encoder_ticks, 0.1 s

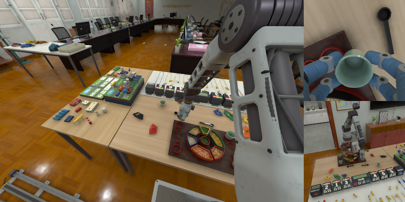R joints -12 45 106 0 29 36, 766 114 85, 0 0 -100, 91 -40 0, 32, tips 19 -24 146, 18 24 146, -18 23 146, -18 -24 146. Torso joints 496. Base. Head 15 42. Camera 245 212 674, 71 19 -67, 26 -97 0
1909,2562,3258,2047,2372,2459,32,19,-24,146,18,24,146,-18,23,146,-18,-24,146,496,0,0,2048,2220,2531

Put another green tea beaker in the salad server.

1889,2542,3325,2046,2331,2463,17,18,-16,143,18,13,143,-18,12,142,-18,-14,143,496,0,0,2048,2221,2530
